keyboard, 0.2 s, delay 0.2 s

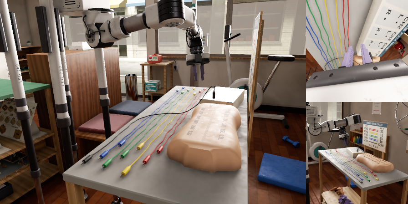R 227 220 1095, 6 95 -31, 100 -8 -5, 22. Base. Camera 1130, -1 30 96, 100 3 0

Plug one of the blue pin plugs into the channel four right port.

> a21 f6 w38 i13 e3 l1
